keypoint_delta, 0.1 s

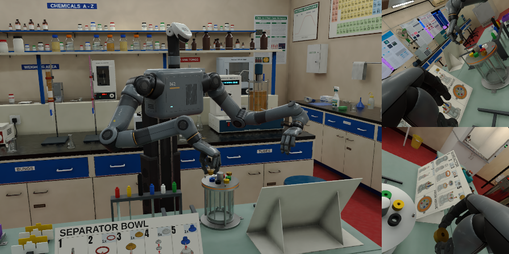R 74 448 1307, 0 100 -1, 95 0 -32, 9, tips 16 28 123, 25 64 125, 6 45 64, -14 43 57. L 463 449 1595, -19 94 -29, 51 35 79, 33, tips 17 -22 123, 26 -71 124, 6 -71 124, -13 -40 67. Base. Camera 730, 0 20 98, 100 2 0

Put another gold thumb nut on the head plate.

R540515528509500497493500505t504512497i499489497m500500500r500500500 L500500500503502504498498497t500500500i500501500m500500500r500500499 B500500500
